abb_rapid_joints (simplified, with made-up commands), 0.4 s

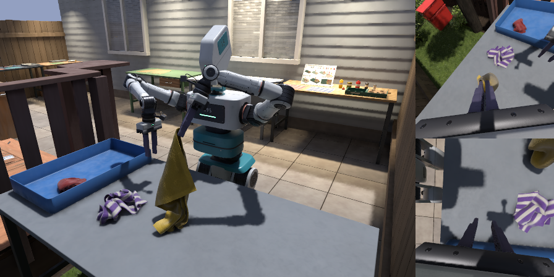R joints 125 42 -116 114 -68 77 -25, 411 -170 159, 4 2 -100, 100 0 4, 39. L joints 129 40 -95 96 -75 79 12, 526 127 360, 47 -23 -85, -68 -71 -19, 5. Torso joints 307. Base. Camera 1315 779 739, -77 -52 -37, -55 83 -1
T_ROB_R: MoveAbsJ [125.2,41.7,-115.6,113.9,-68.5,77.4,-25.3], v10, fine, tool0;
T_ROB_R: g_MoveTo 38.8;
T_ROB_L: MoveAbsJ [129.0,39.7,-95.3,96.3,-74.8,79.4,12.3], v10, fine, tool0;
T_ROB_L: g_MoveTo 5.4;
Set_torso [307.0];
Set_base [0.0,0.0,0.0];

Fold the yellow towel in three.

T_ROB_R: MoveAbsJ [125.1,41.7,-115.6,113.9,-68.5,77.4,-25.3], v10, fine, tool0;
T_ROB_L: MoveAbsJ [135.7,38.5,-87.9,97.4,-74.7,75.7,4.6], v400, fine, tool0;
T_ROB_L: g_MoveTo 0.0;
Set_base [0.0,-0.1,0.0];
